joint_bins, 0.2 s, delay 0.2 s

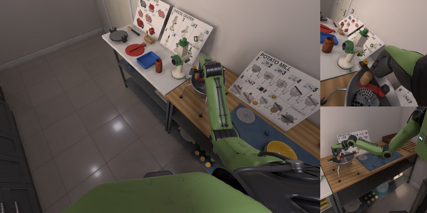R joints 26 15 88 -58 16, 672 -297 1092, 33 -9 -94, 91 -25 34, 0, tips 15 39 124, 17 51 126, 6 44 68, -10 41 61. Torso joints 893. Base. Camera 118 -7 1633, 52 -5 -85, -10 -99 0

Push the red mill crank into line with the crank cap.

119 128 143 122 130 0 128 128 128 128 128 128 128 128 128 128 128 128 128 128 128 128
